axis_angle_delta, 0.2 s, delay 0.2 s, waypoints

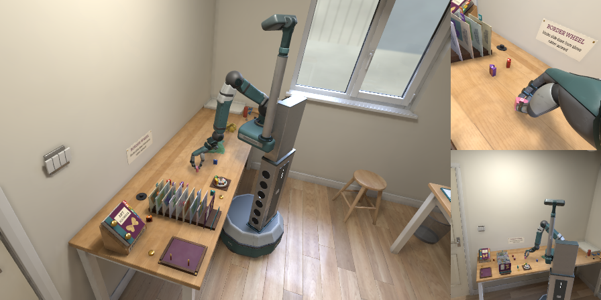R 220 465 56, -23 30 -93, 75 66 2, 9, tips 14 34 125, 22 57 126, 4 58 125. Base. Camera -641 1326 967, 51 -67 -53, -76 -65 9

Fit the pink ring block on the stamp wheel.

position: -3.1 -1.3 1.5; rotation: -0.56 -0.31 0.77 27.5; gripper: 0.0; thumb: 0.2 1.4 -0.4; index: -0.1 -1.0 -0.3; middle: 0.0 -0.3 -0.2
base: 0.0 0.0 0.1
